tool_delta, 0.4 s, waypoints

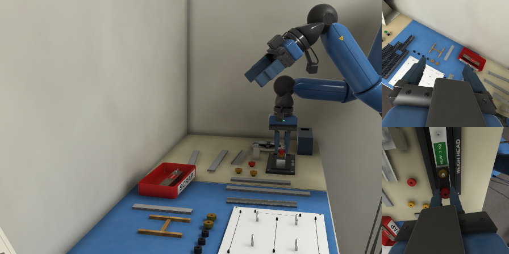R 321 420 1569, 0 100 0, 99 0 -15, 23. L 166 126 1173, -74 66 -10, -13 0 99, 94. Base. Camera 497, 0 21 98, 100 0 0

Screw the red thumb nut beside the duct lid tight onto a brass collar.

R500500499500500580477 L500500500 B500500500
